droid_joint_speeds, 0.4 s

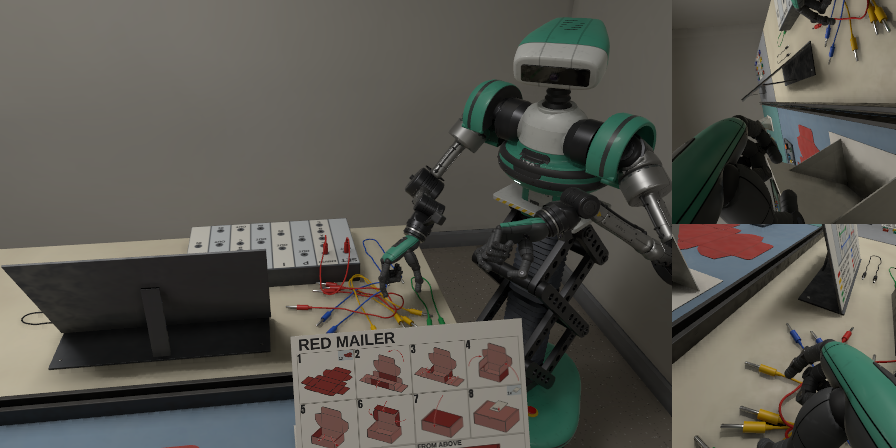R joints 42 16 -45 96 9 -74 81, 584 2 85, 18 44 -88, 92 -40 -1, 47, tips 15 4 123, 15 89 124, 6 43 75, -10 40 67, -21 39 60. L joints 36 51 -13 115 55 -62 -56, 590 273 274, 75 30 -59, -37 93 0, 18, tips 17 -24 107, 17 -70 108, 6 -44 74, -10 -40 66, -21 -39 59. Torso joints 262. Base. Camera 1446 847 924, -54 -69 -48, -79 61 0

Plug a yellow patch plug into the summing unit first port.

[-0.13, 0.03, 0.01, -0.03, -0.05, 0.22, 0.06, 0.51, 0.000, 0.000, 0.000, 0.000, 0.000, 0.000, 0.000, 0.000, 0.000, 0.000, 0.000, 0.000, 0.000, 0.000, 0.000, 0.00, 0.00, 0.00, 0.00, 0.00, 0.00, 0.00, 0.81, 0.000, 0.000, 0.000, 0.000, 0.000, 0.000, 0.000, 0.000, 0.000, 0.000, 0.000, 0.000, 0.000, 0.000, 0.000, 0.000, 0.000, 0.000, 0.000]
